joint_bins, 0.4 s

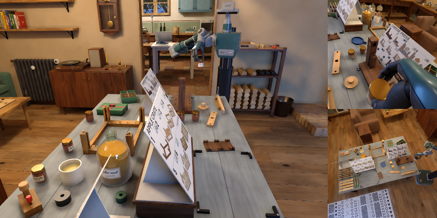R joints 68 47 -47 130 51 -107 99, 502 -115 333, 19 33 -93, 86 -51 0, 42, tips 15 18 124, 24 75 125, 7 76 125, -10 43 56, -22 42 51. Torso joints 687. Base. Camera 2170 324 656, -84 -38 -40, -41 91 -1

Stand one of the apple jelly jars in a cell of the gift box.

128 128 128 128 128 128 128 74 128 128 128 128 128 128 128 128 128 128 128 128 128 128 128 128 142 51 129
